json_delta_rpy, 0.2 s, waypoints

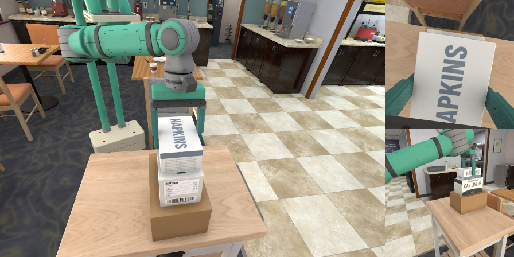R 794 -66 1180, 11 -5 -99, -40 -92 0, 108. Camera 1160 -295 1546, -64 49 -59, 56 82 7

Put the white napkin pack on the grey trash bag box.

{"arm": {"position": {"x": 0.0, "y": 0.0, "z": -0.1}, "grip": 1.00}}
